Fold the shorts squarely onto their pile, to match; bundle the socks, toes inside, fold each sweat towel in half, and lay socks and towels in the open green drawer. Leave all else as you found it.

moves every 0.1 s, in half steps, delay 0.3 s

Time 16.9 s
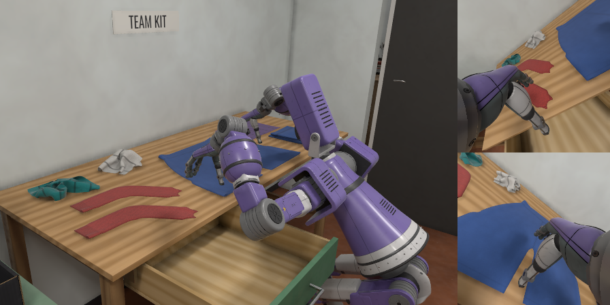C521 R526635659500600500418500557096t515488623i521606624m504606625r487607622e594615696 L487636557500600500582500442096t515512623i521394624m504394625r487393622e527636490

hold
R500494500 L500494500
R501482498e487504499 L501482498e503482497
R503466497e481500496 L503466497e505468495
R501454498500500502500e482490494 L502454500e515446492
R502450500e485482489 L502450500500500502500e524430488
R502450500e489476488 L500450500e522432491
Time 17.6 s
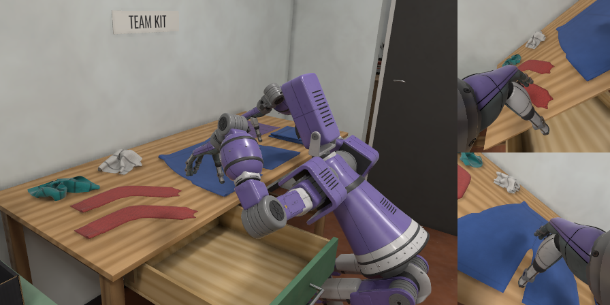C521 R526630659500600500418500557096t515488623i521606624m504606625r487607622e592615695 L487631556500600500582500442096t515512623i521394624m504394625r487393622e528632489

R500456500e493474489 L500456500e515442492
R498460500e494474491 L500460502e509448496
R498462500e496474491 L499460502e507450496
R500466500e496476493 L498464500e507452496
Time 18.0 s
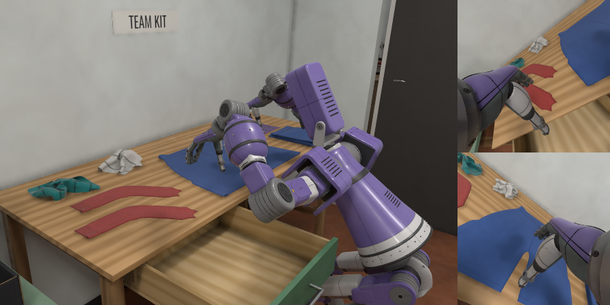C521 R526620659499600500418500557096t515488623i521606624m504606625r487607622e590611693 L488621556499600500582501442096t515512623i521394624m504394625r487393622e533618487

R500460500e496472491 L498460500e511446495
R498460500e498468490 L500460500e509446496
R499460502e500466492 L500458500e508446498
R499466502e503466495 L498464500500500498500e505452497
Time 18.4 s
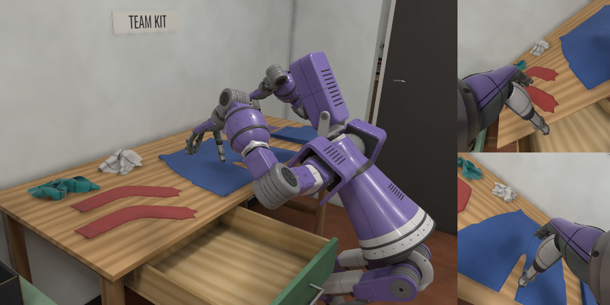C521 R526612659499600500418500557096t515488623i521606624m504606625r487607622e589605692 L487613556499600500582501442096t515512623i521394624m504394625r487393622e535607486

R499476502500500498500e505472497 L497476503e500466498
R498492500
hold
hold
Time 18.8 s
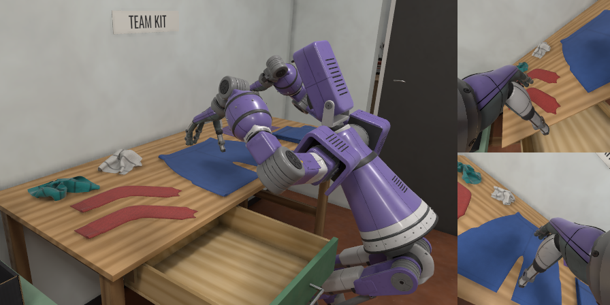C521 R526605659500600500418500557096t515488623i521606624m504606625r487607622e589598690 L487606557500600500582500442096t515512623i521394624m504394625r487393622e536597485

hold
hold
hold
B500498502
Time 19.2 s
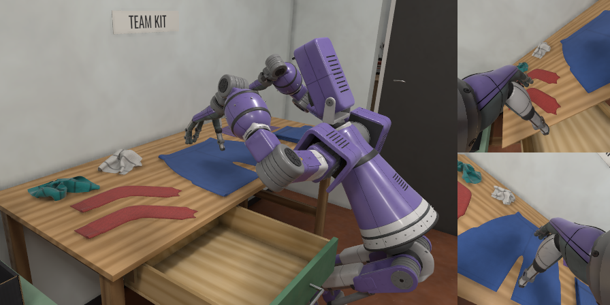C521 R526605659500600500418500557096t515488623i521606624m504606625r487607622e589598690 L487606557500600500582500442096t515512623i521394624m504394625r487393622e536597485

B501496505
B503492508
B504489512
B504486515
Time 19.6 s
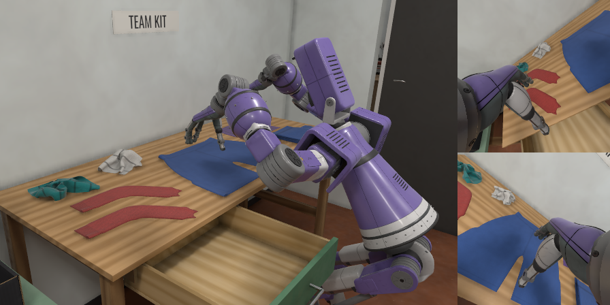C521 R525605659500600500418500557096t515488623i521606624m504606625r487607622e589598691 L487606556500600500582500443096t515512623i521394624m504394625r487393622e537597486

B505483519
B506479522
B507477525
B508474528
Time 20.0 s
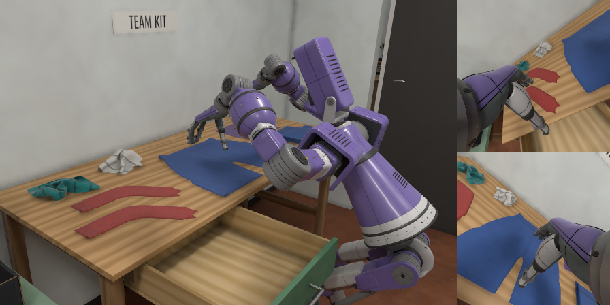C521 R524605660500600500415500553096t515488623i521606624m504606625r487607622e586598695 L490606556500600500584500446096t515512623i521394624m504394625r487393622e542597488

B509471531
B510469533
B511468535
B511466537
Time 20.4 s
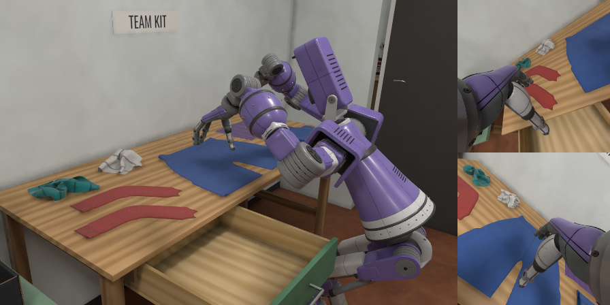C521 R520605663500600500411500545096t515488623i521606624m504606625r487607622e580598702 L496606556500600500589500454096t515512623i521394624m504394625r487393622e553597492

B512463539
R500500502 B512462540
B513461542
B513461543
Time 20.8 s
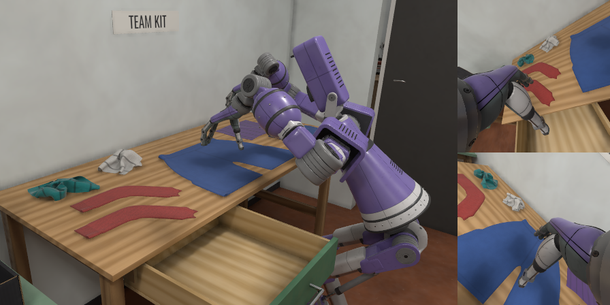C521 R516605666500600500407500537096t515488623i521606624m504606625r487607622e571598711 L502606557500600500593500463096t515512623i521394624m504394625r487393622e566597499

B513461543
B513461543
B513459544
B513459544
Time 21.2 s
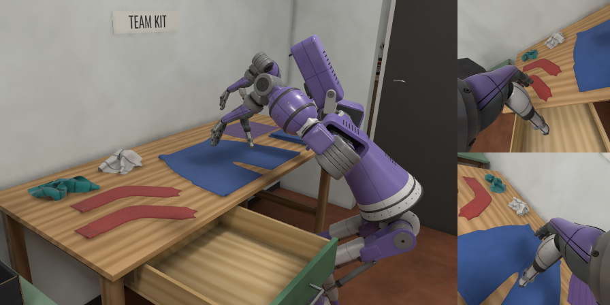C521 R510605668500600500403500525096t515488623i521606624m504606625r487607622e559598720 L510606559500600500597500475096t515512623i521394624m504394625r487393622e580597509

B513460543
B513461543
B513462541
B512463540
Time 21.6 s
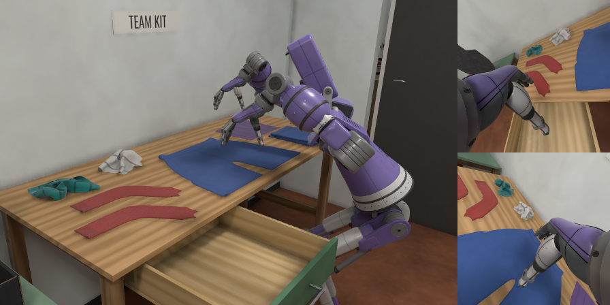C521 R504605670500600500401500512096t515488623i521606624m504606625r487607622e546598727 L518606562500600500599500487096t515512623i521394624m504394625r487393622e594597521

B511465538
B511466536
B510469533
B509471531
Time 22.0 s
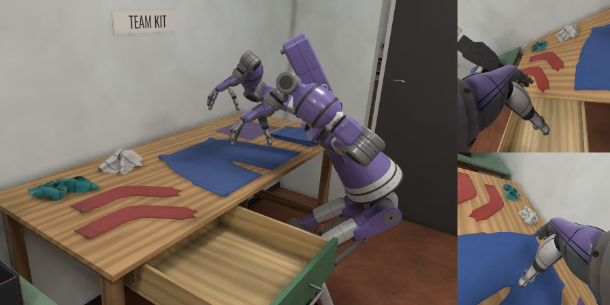C521 R498605671500600500400500501096t515488623i521606624m504606625r487607622e533598733 L524606565500600500600500499096t515512623i521394624m504394625r487393622e605597534

B508473530
B508476526
B507479523
B506482520
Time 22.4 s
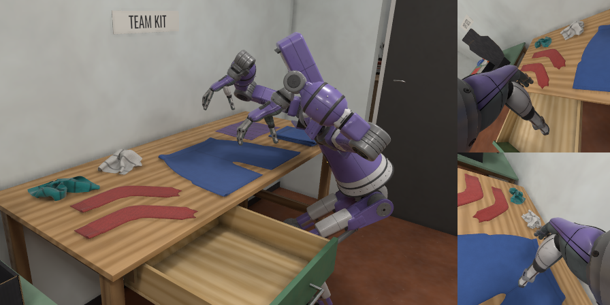C521 R493605671500600500400500491096t515488623i521606624m504606625r487607622e522598736 L529606568500600500600500508096t515512623i521394624m504394625r487393622e613597545

B504484517
B503488513
B503491510
B502494506
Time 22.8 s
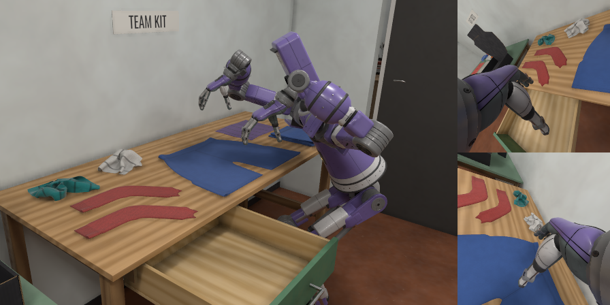C521 R490605671500600500401500485096t515488623i521606624m504606625r487607622e515598738 L533606570500600500599500515096t515512623i521394624m504394625r487393622e617597552

hold
hold
hold
hold
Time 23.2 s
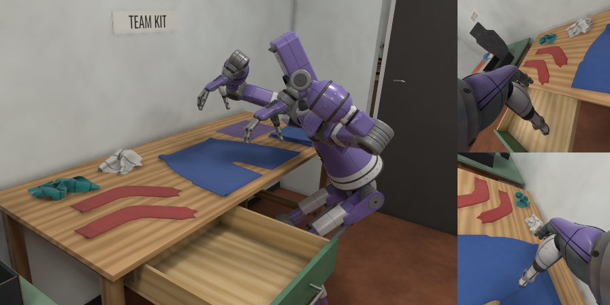C521 R489605671500600500401500483096t515488623i521606624m504606625r487607622e513598738 L533606571500600500599500516096t515512623i521394624m504394625r487393622e618597555

hold
hold
hold
R489504505500498500500t500502501i500498501m500498500r500498500e504498516 L493504506500508500500t500498501i500502501m500502500r500502500
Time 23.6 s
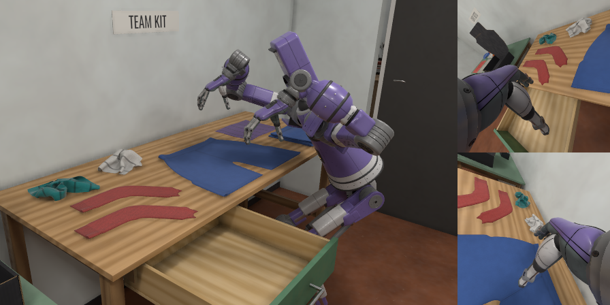C521 R489605671500600500401500483096t515488623i521606624m504606625r487607622e513598738 L533606571500600500599500516096t515512623i521394624m504394625r487393622e618597555

R475510508500494500500t500507501i500493501m500492500r500492500e508490527 L485506514500516500500t500493501i500507501m500508500r500508500
R460516515500492500500t500511501i500489501m500488500r500488500e513486538 L475510524500526500500t500489501i500511501m500512500r500512500
R451520518500490500500t500512500i500487500m500488500r500488500e514490542 L468514530500532500500t500488500i500513500m500512500r500512500
R447522520500488500500t500512500i500489500m500488500r500488500e512494536 L466518530500536500500t500488500i500511500m500512500r500512500
R447524518500488500500t500512500i500489500m500488500r500488500e506508527 L466518530500538502500t500488500i500511500m500512500r500512500
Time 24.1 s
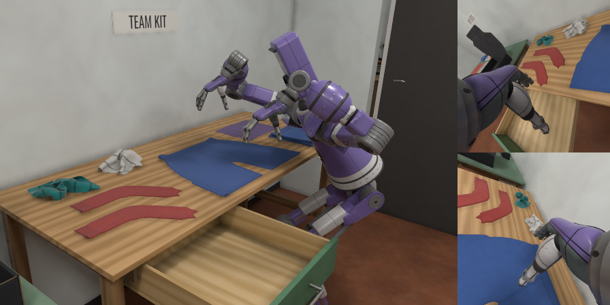C521 R486607672500600500402500480093t515493624i521600626m504601625r488601622e514596743 L531607573500600500600500509093t515507624i521400626m504399625r488399622e617595555

R449526518498488500500t500512500i500489500m500488500r500489500 L469520528500538502500t500488500i500511500m500512500r500512500
R449524518499488502500t500509500i500496500m500499500r500495500 L469520528500536500500t500491500i500504500m500501500r500505500
R451526518500488500500t500501500m500499500 L469522528502536500500t500499500i500501500m500501500
R455526517500488500500t500501500i500498500m500499500r500498500 L469522528500536502500t500499500i500502500m500501500r500502500
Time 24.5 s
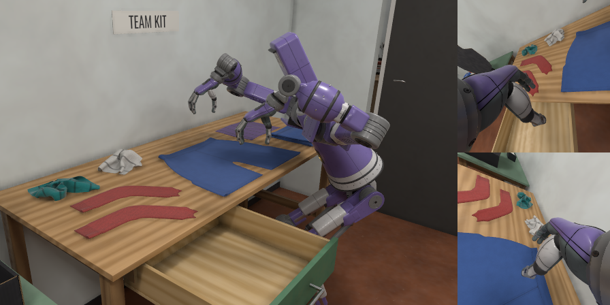C521 R475611676501600500404501472062t515508624i521585626m504585625r488585622e515597748 L524610580500600500598500482062t515492624i521415626m504415625r488415622e613591556

R457526516500488500500t501513499i500491499m500493499 L471524527500538502500t501488498i500509499m500507499r500502500
R457528516500488502500t500501500i500498500m500498500 L473524527500538500500t500499500i500502500m500502500
R458528516500488502500t500505500i500497500m500497500 L475526524502538500500t500495500i500503500m500502500
R460530515500488500500t499494500i500503500m500501500 L474526522500538500500t499505501i500497501m500499501
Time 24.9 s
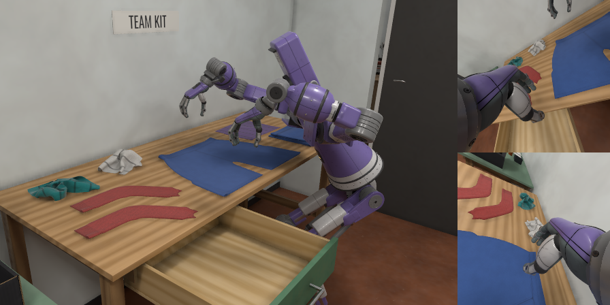C521 R465617680501600500407501464053t515513624i521580625m504582625r488581622e515602750 L518615585500600500590500457052t515487624i521420625m504418625r488419622e607587557

R462526513498488500500 L476526522500536500500i500498500
R464528512498488500500i500502500 L478526521500536500500
R466530512500488500500 L480528521502536501500t500502500
R468530512500488500500 L482528519500536502500
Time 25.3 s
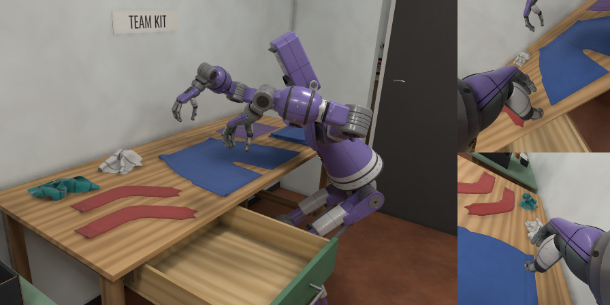C521 R455623683501600500411501455048t515516624i521578625m504579625r488580622e515606751 L512621591500600500573499431048t515484624i521422626m504420626r488420622e599584558

R472530511500486502500 L481530517500538500500
R472530511500486502500 L481530517500538500500
R474530510500488500500 L483532516500538500500
R478530509500488500500 L487532515500538500500
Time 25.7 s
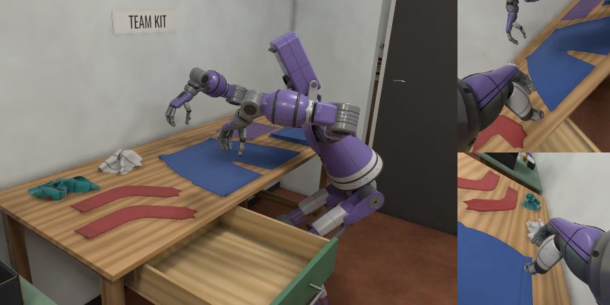C521 R449629686500600500415500448050t515514624i521579625m504580625r488580622e514610750 L509626595500600500555500416050t515485624i521421625m504420626r488420622e590584559

R479532509500488500500 L489532513500536500500
R481532508500488500500 L489530513500536500500
R483532506500490500500 L491532512500538500500
R483532506500492500500 L490532510500536500500
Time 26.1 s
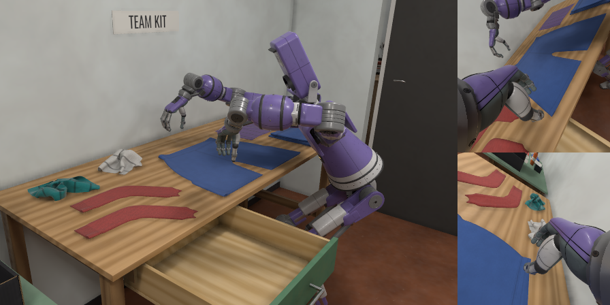C521 R444635688500600500420500440050t515514624i521579625m504580625r488580622e513613750 L505633598500600500530500405050t515485624i521421625m504420626r488420622e580585561

R485534508500492500500 L492536510500536500500
R487534507500494500500 L492536510500536500500e457526510
R487534505500494500500 L492538510500538500500
R487536505500492500500 L492540508500538500500
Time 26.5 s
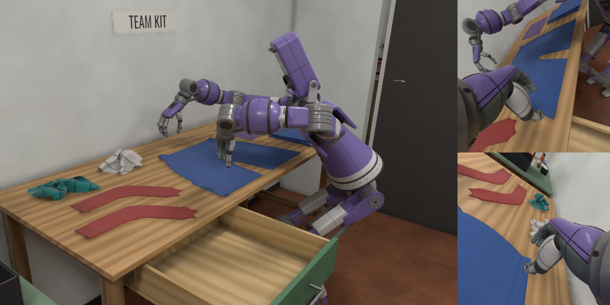C521 R440643689500600500425500434050t515514624i521579625m504580625r488580622e513617748 L503640601500600500500500400050t515486624i521421625m504420626r488420622e571587564

R487536505500492500500 L492540508500536500500e460532513
R489536507500492500500 L494542510500536500500e461540511
R491536504500494500500 L496546507500536500500e462540513
R491536504500494502500 L496544507500536500500
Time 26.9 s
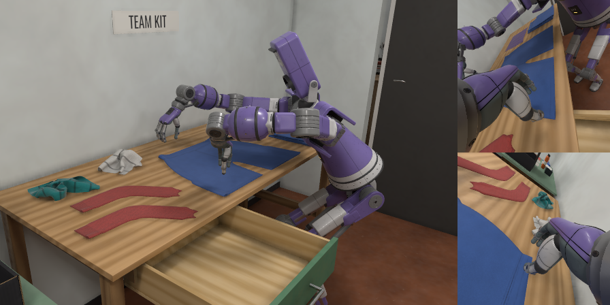C521 R437650691501600500429501430050t515514624i521579625m504580625r488580622e513620747 L501649603500600500473500404050t515486624i521421625m504420626r488420622e562593567

R493540504500492500500 L495546505500538500500
R494538501500492500500 L497544505498536500500
R498530500500494500500 L499538502498530500500
R500520500 L500526502500520500500
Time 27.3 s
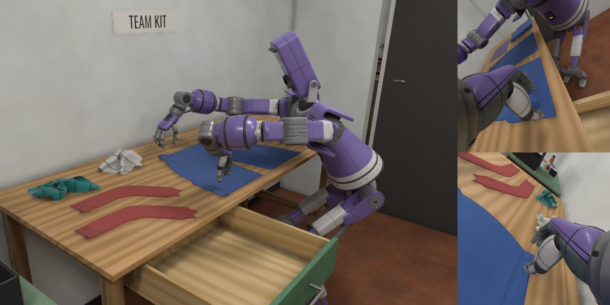C521 R435658691500600500432500426050t515514624i521579625m504580625r488580622e513624746 L500658604500600501448501414050t515486624i521421625m504420626r488420622e554600571

R499510502 L500512502500512500500
L500504500
R500502500
hold
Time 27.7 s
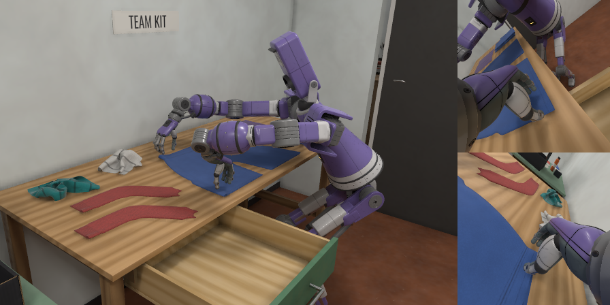C521 R435663692500600500434500424050t515514624i521579625m504580625r488580622e513626745 L500664605500600500435500424050t515486624i521421625m504420626r488420622e550602573

R500500500500498500500
hold
R500504500 L500504500
R500514498 L500514500
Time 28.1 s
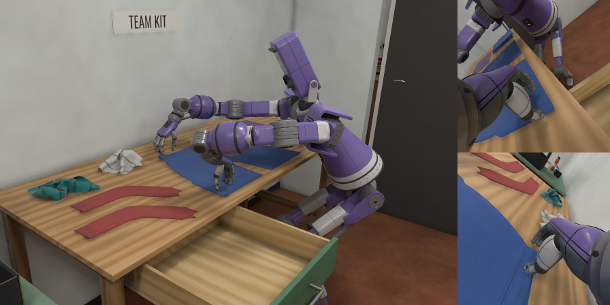C521 R435663692500600500434500424050t515514624i521579625m504580625r488580622e513626745 L500664605500600500435500424050t515486624i521421625m504420626r488420622e550602573

R500522498 L500522500
R500524498 L498524500
R500518500 L500520500
R500514500 L500514500
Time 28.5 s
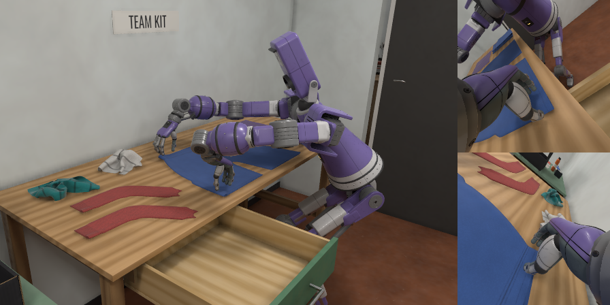C521 R435665691500600500435500424050t515514624i521579625m504580625r488580622e513628745 L500666605500600500435500424050t515486624i521421625m504420626r488420622e550603573

R500508500 L500508500
R500506500 L500506500
R500506500 L500508500
R500508500 L500508500
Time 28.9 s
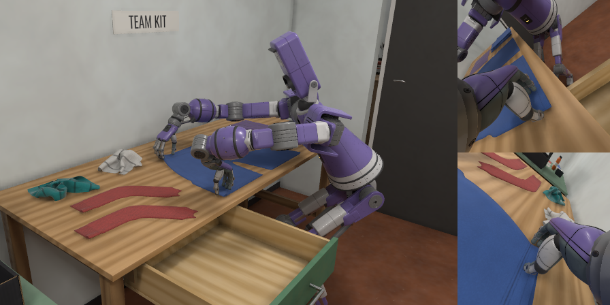C521 R435669691500600500435500424050t515514624i521579625m504580625r488580622e513629745 L500670605500600500435500424050t515486624i521421625m504420626r488420622e549605574

R500508500 L500508500
R500506500
R500506500
R500508500
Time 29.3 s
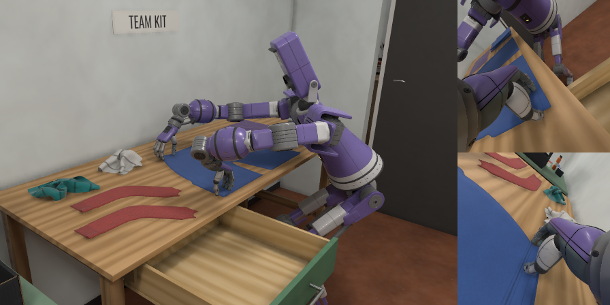C521 R435670691500600500435500424050t515514624i521579625m504580625r488580622e513630745 L500670605500600500435500424049t515486624i521421625m504421625r488420622e549605574

hold
Li500499500
Rt501500501
hold
hold
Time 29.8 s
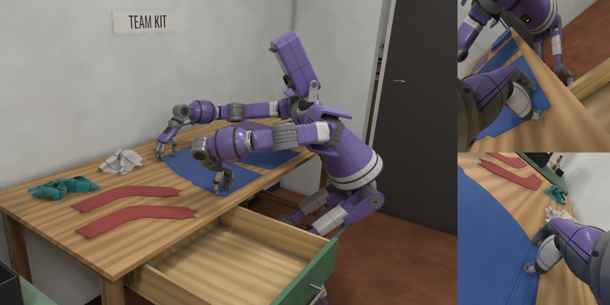C521 R435670691500600500435500424050t514515625i521579625m504580625r488580622e513630745 L500670605500600501435501424049t515486624i521421625m504421625r488420622e549605574

Rt501505500i500495500m500495500r500495500 Lt500495500i500504500m500505500r500505500
Li500505500
R498508500i500495500r500495500 Lt500495500r500505500
Rt501505500i500495500m500496500r500495500 Lt500496500i500505500m500505500r500505500
Ri500495500m500496500r500495500 Lt500496500r500505500
Rt500505500i500495500m500496500r500495500 Lt500496500i500505500m500505500r500505500
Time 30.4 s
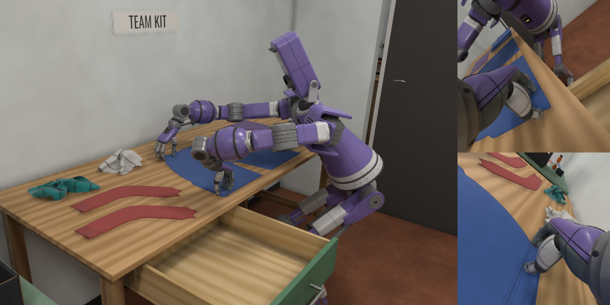C521 R435670692500600501435501424044t515516625i521574625m504575625r488575622e513630745 L500670605501600501435501424042t515481624i521425625m504424625r488425622e549605574

Rt500506500i500495500m500496501r500495500 Lt500496500i500505500m500505500r500505500
Ri500495500m500496500r500494500 Lt500495500r500505500
Rt500507499i500495500m500495500r500494500 L497508497t500495500i500505500m500505500r500505500
Rt500508499i500495500m500495500r500494500 Lt500495500i500505500m500505500r500505500
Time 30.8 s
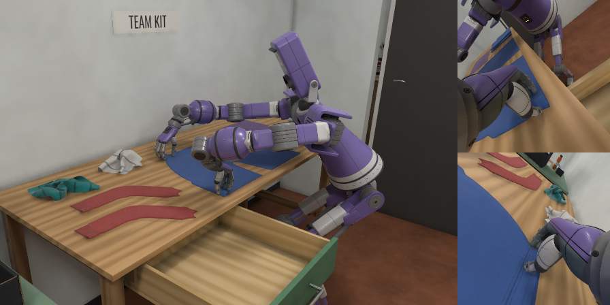C521 R435670692500600501435501424038t515516625i521569625m504571625r488569622e513630745 L500670605501600501435501424034t515477625i521428625m504428625r488431622e549605574

Ri500494500m500495500r500494500 Lt500495500i500505500m500505500r500505500
Rt500507500i500494500m500495500r500494500 Lt500495500i500505500m500505500r500505500
Ri500494500m500495500r500494500 Lt500495500i500505500m500505500r500505500
Rt500507500i500494500m500495500r500494500 Lt500495500i500506500m500505500r500505500
